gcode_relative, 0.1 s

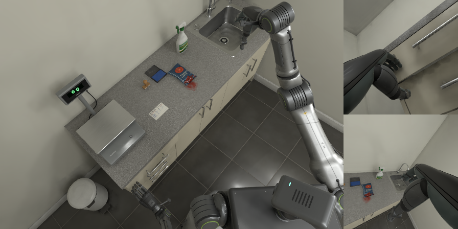R 745 70 1577, 19 14 -97, 98 -1 19, 114, tips 18 -13 147, 25 124 148, 5 125 149, -15 125 145, -33 123 122. L 265 646 732, 67 66 -34, -24 -24 -94, 78, tips 18 -8 148, 25 -103 149, 5 -103 149, -15 -104 145, -33 -106 129. Camera 19 353 2248, 46 3 -89, -4 -100 -6

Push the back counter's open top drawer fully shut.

T2 G91 G1 X4.4 Y4.9 Z0.1 A0.0 B0.0 C0.0 S78.4
